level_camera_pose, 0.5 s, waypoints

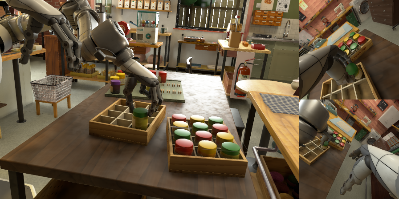R -212 112 562, 0 100 0, 98 0 -20, 104, tips 9 -10 133, 25 112 135, 6 113 135, -11 113 131. L -7 269 704, 0 100 0, -98 0 19, 37, tips 14 -22 134, 26 -76 135, 7 -74 135, -11 -47 60. Base. Camera 365, 2 32 95, 100 -6 0
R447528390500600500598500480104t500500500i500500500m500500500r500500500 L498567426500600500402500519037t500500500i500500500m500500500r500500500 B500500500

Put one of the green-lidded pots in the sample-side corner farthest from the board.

R447528391 L498575426501600500402501520023t498484496i499508498m499506498r500501500 B500499500
